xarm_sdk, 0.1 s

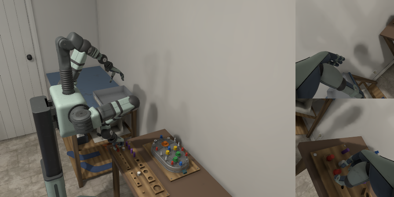R 311 -53 39, 0 0 -100, 94 34 0, 13, tips 13 21 104, 13 58 106, 5 36 62, -9 33 55. L 462 334 346, 0 0 -100, -100 0 0, 81, tips 13 10 103, 18 -89 104, 3 -89 105, -11 -90 102. Base. Camera -140 -1276 1108, 42 78 -47, 89 -46 3
right.set_servo_cartesian([310.7, -52.6, 39.0, -179.7, 0.0, 109.9])
right.set_gripper_position(141)
right.move_thumb(12.7, 21.2, 104.4)
right.move_index(12.9, 57.9, 105.7)
right.move_middle(5.4, 36.4, 62.2)
right.move_ring(-8.7, 33.4, 54.9)
left.set_servo_cartesian([462.3, 333.7, 346.3, 179.9, -0.1, -90.0])
left.set_gripper_position(850)
left.move_thumb(12.6, 10.3, 103.3)
left.move_index(17.8, -89.0, 104.3)
left.move_middle(3.4, -89.5, 105.3)
left.move_ring(-10.6, -90.1, 102.1)
base.move(0.0, 0.0, 0.0)

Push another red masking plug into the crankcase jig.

right.set_servo_cartesian([309.8, -53.1, 28.3, -179.7, -0.1, 109.9])
right.set_gripper_position(80)
right.move_thumb(12.7, 25.2, 104.5)
right.move_index(12.9, 51.8, 105.7)
right.move_middle(5.3, 36.5, 61.7)
right.move_ring(-8.7, 33.6, 54.7)
left.set_servo_cartesian([462.4, 333.4, 346.3, 179.9, 0.0, -90.0])
base.move(-0.1, 0.0, 0.0)
